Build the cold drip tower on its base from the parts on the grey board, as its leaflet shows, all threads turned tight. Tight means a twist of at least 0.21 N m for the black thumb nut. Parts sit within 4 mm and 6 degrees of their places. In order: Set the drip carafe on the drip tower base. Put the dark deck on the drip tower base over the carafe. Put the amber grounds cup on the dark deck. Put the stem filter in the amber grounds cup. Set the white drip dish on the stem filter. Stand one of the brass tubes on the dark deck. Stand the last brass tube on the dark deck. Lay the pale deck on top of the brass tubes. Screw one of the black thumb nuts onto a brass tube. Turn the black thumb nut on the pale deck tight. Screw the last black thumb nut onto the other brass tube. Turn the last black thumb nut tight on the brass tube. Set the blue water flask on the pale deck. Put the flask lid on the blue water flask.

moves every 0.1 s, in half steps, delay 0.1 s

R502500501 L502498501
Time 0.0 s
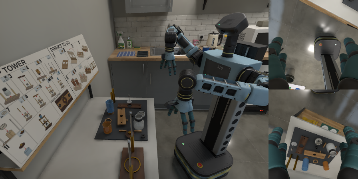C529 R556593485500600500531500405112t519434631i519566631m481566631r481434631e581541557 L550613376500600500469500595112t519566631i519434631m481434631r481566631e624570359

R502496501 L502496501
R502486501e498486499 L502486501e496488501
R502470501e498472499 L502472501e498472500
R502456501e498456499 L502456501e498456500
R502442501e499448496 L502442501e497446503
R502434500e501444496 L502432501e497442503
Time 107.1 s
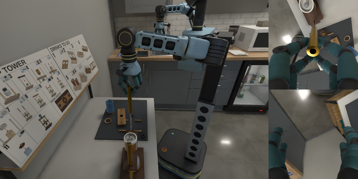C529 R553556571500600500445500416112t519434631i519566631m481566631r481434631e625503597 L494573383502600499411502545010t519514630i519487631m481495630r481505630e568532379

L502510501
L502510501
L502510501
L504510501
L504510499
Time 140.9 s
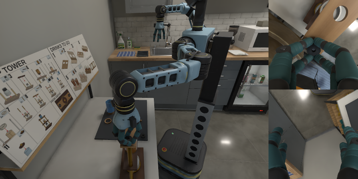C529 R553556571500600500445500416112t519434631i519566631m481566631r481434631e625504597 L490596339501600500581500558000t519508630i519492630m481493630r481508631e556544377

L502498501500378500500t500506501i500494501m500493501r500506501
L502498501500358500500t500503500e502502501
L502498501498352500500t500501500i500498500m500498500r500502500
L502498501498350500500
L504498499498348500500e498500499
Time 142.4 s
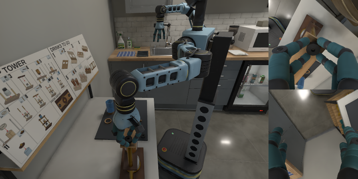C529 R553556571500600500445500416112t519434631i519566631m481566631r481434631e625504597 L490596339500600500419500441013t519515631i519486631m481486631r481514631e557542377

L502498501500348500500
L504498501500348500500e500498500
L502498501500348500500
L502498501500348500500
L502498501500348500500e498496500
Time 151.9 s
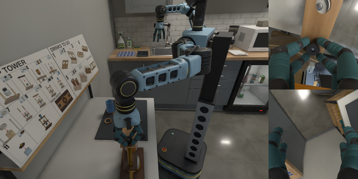C529 R553556571500600500445500416112t519434631i519566631m481566631r481434631e625504597 L491596339500600500598500519012t519514631i519486631m481486631r481514631e557540378

L504498501500518500500t500487494i500520491m500520490r500480491
L504498501500560500500t500495498i500507497m500508497r500493497e500508498
L502498501500604500500t500487494i500521489m500521489r500479489
L504498501500634500500t500479487i500531477m500533476r500469477
L504498501500646500500t500476484i500536471m500536470r500464471e502510500
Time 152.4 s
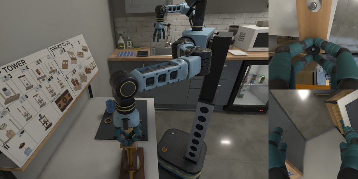C529 R553556570500600500445500416112t519434631i519566631m481566631r481434631e625504597 L491596339500600500599500490000t519507628i519493628m481493628r481506628e557541377

L504496501500650500500t499480487i500531476m500531475r500470476
L504498501500652500500t499484491i500527480m500530478r500474481
L504500501500652500500t499486493i500527481m500529479r500478485
L505500503500652500500t499508506i500495503m500496502r500510506e500506498
L505500503500652500500t499504503i500507497m500508496r500499501
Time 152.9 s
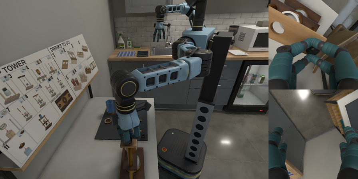C529 R553556571500600500445500416112t519434631i519566631m481566631r481434631e625503597 L491596338500600500536500407000t520500625i519495629m481495629r481500625e557541377

L504502501500652500500t499510506i500497502m500496502r500509505
L504504499500652500500t499502501i500508496m500507497r500497499e500508500
L503506497500652500500t499497499i500515492m500514493r500490495
L501506496500652500500t499498500i500513494m500512494r500492497
L501506498500652500500t499500501i500509496m500508496r500495499e498508499
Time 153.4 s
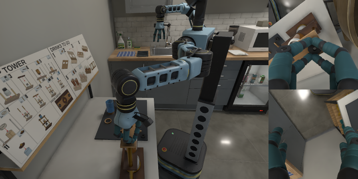C529 R553556571500600500445500416112t519434631i519566631m481566631r481434631e625503597 L491595339499600500432500427000t520503627i519492631m481493630r481504628e557542377

L501506498500650500500t499502502i500508497m500507497r500497500
L500506500500650500500t499503502i500506497m500505498r500498500
L500506500500652500500t499504502i500504498m500504498r500500501e500506500
L498506500500652500500i500503498m500503498r500501500
L499506502500652500500t499505502i500503499m500502499r500502501
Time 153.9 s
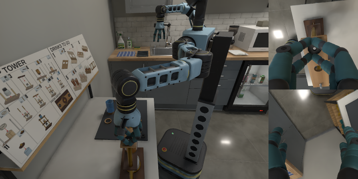C529 R553556571500600500445500416112t519434631i519566631m481566631r481434631e625503597 L491595339500600500404500529000t520503628i519491631m481492631r481504629e557543377

L500506502500652500500i500502499m500502499e500504500
L501506504500652500500t499505503r500503502
L501506504500652500500t499504502i500504498m500504498r500501501
L501506504500652498500t499503502i500506497m500506498r500499500e496506499
L503506503501652498500m500505498
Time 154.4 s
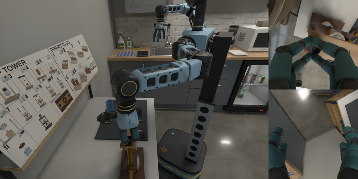C529 R553556570500600500445500416112t519434631i519566631m481566631r481434631e625504597 L491596338499600500485500599000t520503627i519490631m481491631r481504628e557543377

L503506503501652498500t499504502i500505498r500501501
L505506503501644498500e500506500
L505504503500602500500m500504498r500502501
L502504501500554500500m500505498r500501501
Lt499501501i500506498m500506498r500499500
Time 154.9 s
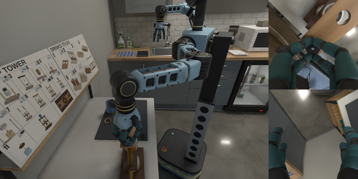C529 R553556571500600500445500416112t519434631i519566631m481566631r481434631e625503597 L491596339500600500578500563000t519505628i519491631m481491631r481504629e557544377

L502502501i500507497m500507497r500498499
Li500507497r500497499
L502502501500500500500m500506498r500498500
Li500505498m500505498r500499500
L502498501i500504498m500504498
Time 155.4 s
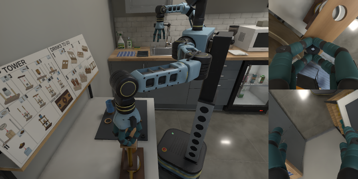C529 R553556571500600500445500416112t519434631i519566631m481566631r481434631e625503597 L491596339500600500583500556000t519505629i519492630m481492631r481505629e557544377

Lt500501501
hold
hold
L502498501
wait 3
L504502501500494500500i500503499r500499500
L504504501500482500500t499503500i500501499m500501499r500502500
L504504501500440500500t499506501i500496500m500497500r500506501
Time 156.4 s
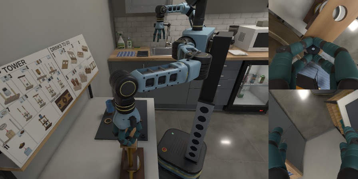C529 R553556571500600500445500416112t519434631i519566631m481566631r481434631e625503597 L491596339501600500582500557000t519506630i519493630m481492630r481505629e557544377

L504502501500396500500t499508501i500494501m500495500r500509502
L504502501500364500500t500507502i500493502m500495501r500509503e500500500
L504500499500352500500t500504501i500493502m500495501r500508502
L504498499498350500500i500494501m500498500r500504501e504504501
L502498501498350500500i500497500m500499500r500501500
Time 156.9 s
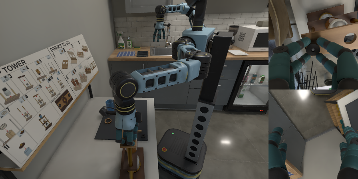C529 R553556571500600500445500416112t519434631i519566631m481566631r481434631e625503597 L491597339501600501514499599012t518514631i519486631m481486631r481515631e556544377

L502498501498350500500i500500499r500499500
L502498501498348500500i500502500e500500500
L502498501498348500500
L502498501500348502500
L502498501500348502500e502498500
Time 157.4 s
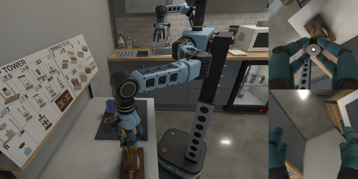C529 R553556571500600500445500416112t519434631i519566631m481566631r481434631e625504597 L491597339500600500417500556013t518515631i519486631m481486631r481514631e557544377

L504498501500348500500
L502498501500348500500e500500500
L502498501500350500500
L502498501498350500500e502502500
L502498500500348500500
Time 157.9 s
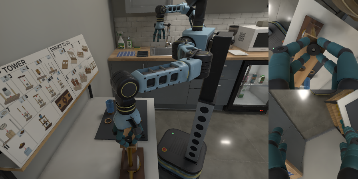C529 R553556571500600500445500416112t519434631i519566631m481566631r481434631e625503597 L491597339499600500414500450012t518515631i519486631m481486631r481514631e557543377

L502498500500348500500
L502498501500348500500e498498500
L502498501500350500500
L504498501500348500500e500504500
L504498501500348500500
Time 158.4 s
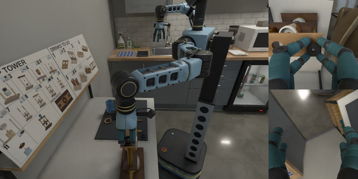C529 R553556571500600500445500416112t519434631i519566631m481566631r481434631e625503597 L491596339500600500508500400012t518515631i519486631m481486631r481514631e557542377

L502498501500348500500
L502498501500350500500e494496499
L502498501500350500500
L502498501500348500500
L504498499500356500500e500498502
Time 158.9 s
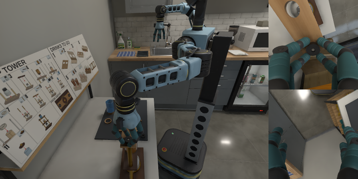C529 R553556571500600500445500416112t519434631i519566631m481566631r481434631e625503597 L491596339501600500593499464012t518515631i519486631m481486631r481514631e557542377

L502498500500398502500
L502498501500446502500
L502500501
L504498501500496500500
hold
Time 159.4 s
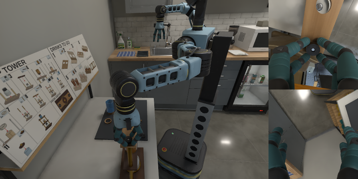C529 R553556571500600500445500416112t519434631i519566631m481566631r481434631e625503597 L491596339500600500598500519012t518515631i519486631m481486631r481514631e557541377

hold
L502498501500506500500t500497499i500505498m500504499r500495498
L502500501500520500500t500487495i500520491m500519492r500480491
L502500501500560500500t500496499i500506498m500505498r500494498
L502498501500604500500t500487494i500520490m500519490r500480490e500506500
L504498501500634500500t500481489i500529481m500529481r500472481
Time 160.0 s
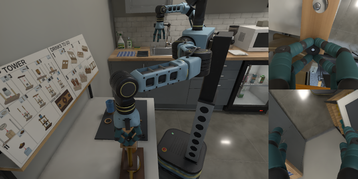C529 R553556571500600500445500416112t519434631i519566631m481566631r481434631e625503597 L491597339500600500600500507000t518508629i519494629m481493629r481506628e557541377

L504498501500646500500t500478487i500532477m500532477r500468477
L504496501500650500500t500483490i500527480m500527481r500473481e500502500
L504496501500652500500t499487493i500523484m500523485r500477485
L504496501500652500500t499490495i500521487m500519488r500480488e498508499
L504498501500652500500t499493497i500518489m500516491r500483490
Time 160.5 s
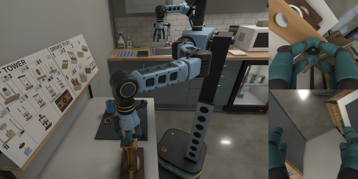C529 R553556571500600500445500416112t519434631i519566631m481566631r481434631e625504597 L490597339500600500556500417000t520502626i519496628m481498627r481503628e557542377

L504498501500652500500t499496499i500515492m500512494r500486492
L504500501500652500500t499499501i500511495m500507497r500490495e498506499
L504500499500652500500t499501502i500507497m500504499r500494497
L504500499500652500500t499502502i500504498m500501500r500497499
L504500499500650502500t498503501i500501499m500499500r500499499e502504500
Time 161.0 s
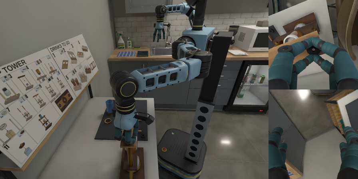C529 R553556571500600500445500416112t519434631i519566631m481566631r481434631e625503597 L491596339500600500449500414000t520502628i519496629m481498628r481504629e557543377

L504500499500650502500t499504502i500500499m500499501r500499500
L502502500500652500500t499504502i500499500m500497501r500501500
L502502500500652500500t499504502i500499500e496506499
L502500500500652500500t499504502i500498501m500496502r500501501
L502500500500652500500r500501501
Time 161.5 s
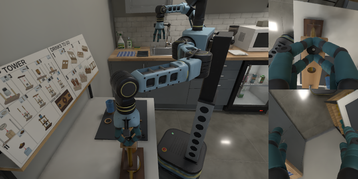C529 R553556571500600500445500416112t519434631i519566631m481566631r481434631e625503597 L491597339500600500400500508000t520505629i519494629m481497629r481506629e557543377

L502500500500652500500t499503501r500502501e500504500
L504502499500652500500i500499501
L504502499502652500500m500496501
L502502501502652500500e498504500
L502500501500652500500t499500500i500501500m500498500r500499500
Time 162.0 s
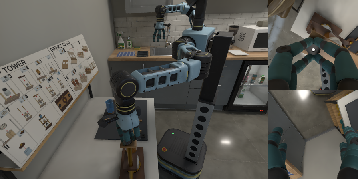C529 R553556571500600500445500416112t519434631i519566631m481566631r481434631e625503597 L491597339500600500464500593000t519508630i519493630m481495630r481508630e557543377

L502500501500652500500
L504500501500652500500m500500501e502508500
L504500501502642500500t500501501i500499500m500499501r500501501
L504500501502602500500
hold
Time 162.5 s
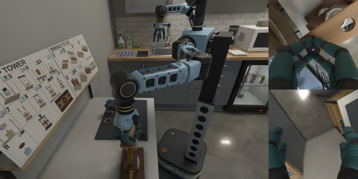C529 R553556571500600500445500416112t519434631i519566631m481566631r481434631e625503597 L491597339500600500567500574000t519507630i519492631m481493631r481508630e557544377

Lt499500500i500502500r500499500
hold
hold
hold
L502500500500494500500t500501500
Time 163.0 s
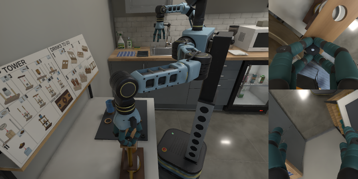C529 R553556571500600500445500416112t519434631i519566631m481566631r481434631e625503597 L491597339501600500583499556000t518508631i519492631m481492631r481508631e557544377

L502500500500482500500t500503500i500499500m500497500r500502500
L502500500500440500500t500505500i500495500m500495500r500505500
L504500501498396500500t500505500i500494500m500494500r500506500
L504500501498364500500t500505500i500494500m500494500r500506500e500502498
L504498501498352500500t500502500i500495500m500497500
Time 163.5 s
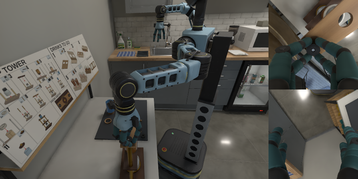C529 R553556571500600500445500416112t519434631i519566631m481566631r481434631e625503597 L491597339501600500563499577007t518512631i519489631m481489631r481511631e556544377

L502498501500350502500i500498500r500501500
L502498501500350502500e502502500
L502498501500348500500i500501500
L502498501498348500500
L502498501498348500500e502500500
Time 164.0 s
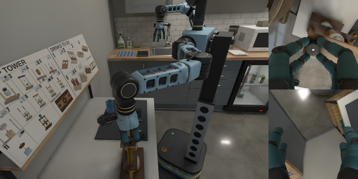C529 R553556571500600500445500416112t519434631i519566631m481566631r481434631e625503597 L491597339500600501459499591013t518514631i519485631m481486631r481514631e557544377

L504498499498350500500
L502498500500350500500
L502498501500348500500e496500499
L502498501500348500500
L502498501500348500500
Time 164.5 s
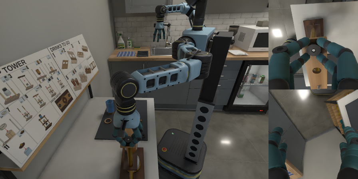C529 R553556571500600500445500416112t519434631i519566631m481566631r481434631e625503597 L491597339500600500400500503012t518514631i519486631m481486631r481514631e557543377

L504498501500348500500e500498500
L502498501500348500500
L502498501500348500500
L502498501500350500500e496500499
L502498501500350500500
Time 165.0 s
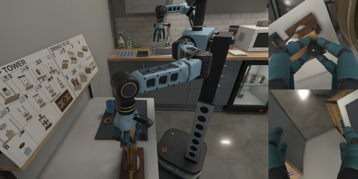C529 R553556571500600500445500416112t519434631i519566631m481566631r481434631e625503597 L491597339500600500454500411012t518514631i519486631m481486631r481514631e557543377

L502498501500350500500
L504498499500348500500e496498499
L504498499500348500500
L502498501500348500500
L502498501500348500500e498498500
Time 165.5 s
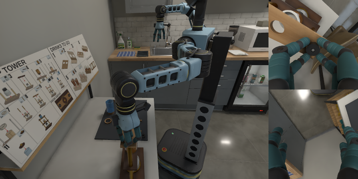C529 R553556571500600500445500416112t519434631i519566631m481566631r481434631e625503597 L491597339500600500560500420012t518514631i519486631m481486631r481514631e557542377

L502498501500348500500
L502498501500358500500
L502498501500398500500e498500500
hold
hold
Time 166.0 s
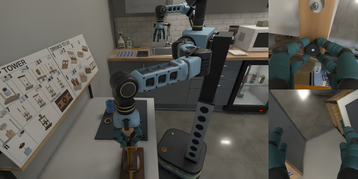C529 R553556571500600500445500416112t519434631i519566631m481566631r481434631e625503597 L491597339501600500599499511012t518514631i519486631m481486631r481514631e557541377

hold
hold
hold
L504498501500506500500t500495500i500504500m500504500r500496500
L504498501500518500500
L504500499500558500500t500496500i500504500m500504500r500496500
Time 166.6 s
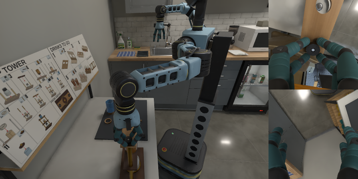C529 R553556571500600500445500416112t519434631i519566631m481566631r481434631e625503597 L491597339500600500598500518011t518513631i519486631m481486631r481514631e557542377

L502500500500602500500t500497499i500506498m500505499r500494498
L502498500500634500500t500492496i500514494m500512495r500486494e500506500
L502498501500646500500t500490495i500517492m500516493r500483492
L502498501500650500500t500492497i500513494m500512495r500488495
L504498501500650500500t500495498i500510495m500509496r500490496e502508500
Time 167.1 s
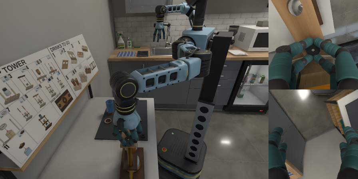C529 R553556571500600500445500416112t519434631i519566631m481566631r481434631e625503597 L491597339500600500587500450000t519506629i519493630m481493629r481506630e557542377

L504496501500650500500t500496499i500509496m500507497r500492496
L504498501500650500500t500497499i500507497m500506497r500493497
L504498501500650500500t500499500i500505498m500503499r500495498
L504498501500650500500i500503499m500502499r500497499e498508499
L504498501500652500500t499500500i500502499m500501499r500498499
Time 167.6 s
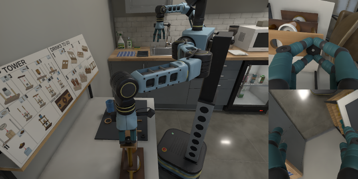C529 R553556571500600500445500416112t519434631i519566631m481566631r481434631e625503597 L491597339500600500494500400000t519506630i519493630m481493630r481506630e557542377

L504498501500652500500t500501501i500501500m500501500r500499500
L504498501500650500500m500500501r500499500
L504498501500650500500i500501500m500499501r500499500e500504500
L504498499500650500500t500501500r500499500
L502500500500650500500i500500499r500500499
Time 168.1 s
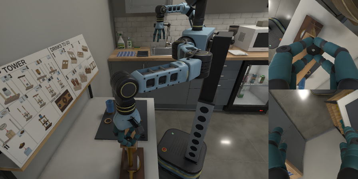C529 R553556571500600500445500416112t519434631i519566631m481566631r481434631e625503597 L491597339500600500408500462000t519507631i519492631m481493630r481508631e557543377

L502500500500650500500t499500500i500501500r500498500e498506500
L502500500500650500500r500499500
L504498499502650500500
L504498501502646500500e496504499
L504500501500624500500
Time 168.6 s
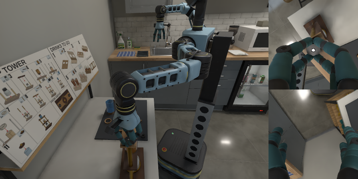C529 R553556571500600500445500416112t519434631i519566631m481566631r481434631e625503597 L491597339500600500425500566000t519508631i519492631m481493630r481508631e557544377

L502500501500598502500
L504498501500578502500
L504498501500568500500
L504500499500566500500
L504500501500566500500
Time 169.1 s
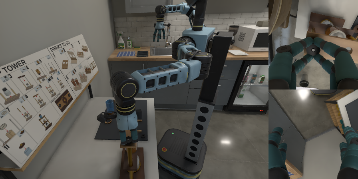C529 R553556571500600500445500416112t519434631i519566631m481566631r481434631e625503597 L491597339500600500489500599000t519507631i519492631m481492630r481508631e557544377

L504498501500566500500e500506500
L504498501500566500500
L502500500500566500500
L504500501500566500500
L504500501500566500500
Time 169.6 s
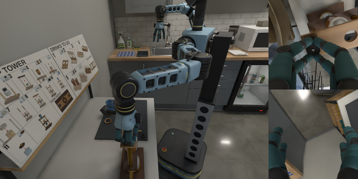C529 R553556571500600500445500416112t519434631i519566631m481566631r481434631e625503597 L491597339500600500537500593000t519507631i519492631m481492630r481508631e557544377

L504498501500566500500
L504498499500566500500e500504500
L504498499500564500500
L504500499500546500500
hold
